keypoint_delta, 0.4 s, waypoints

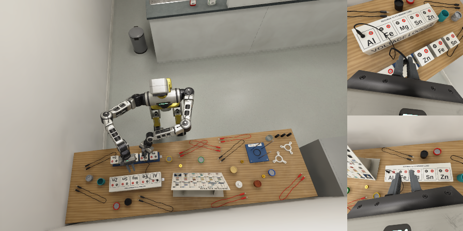R -379 1380 202, 17 77 -61, -96 0 -28, 23. L -326 1508 333, -36 77 -52, -82 0 57, 11. Base. Camera 2467, -5 91 42, 100 5 0

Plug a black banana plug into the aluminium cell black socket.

R501500500499501499499501499 L500525500508499493490499506 B500500500
